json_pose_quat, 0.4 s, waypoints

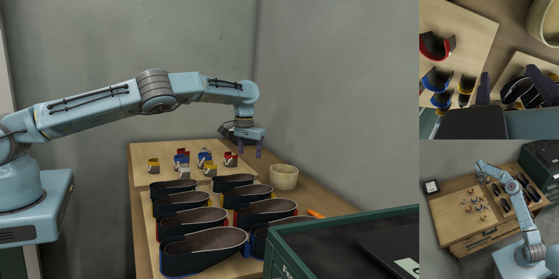R 752 50 103, 1 -3 -100, 53 -85 3, 59. Camera 357 -820 416, 29 92 -28, 96 -29 3
{"arm": {"position": [0.752, 0.050, 0.103], "rotation": [0.016, 0.961, 0.277, 0.002], "gripper": 0.059}}

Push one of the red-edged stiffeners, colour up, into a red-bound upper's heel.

{"arm": {"position": [0.749, 0.185, 0.100], "rotation": [0.004, 0.996, 0.089, -0.004]}}
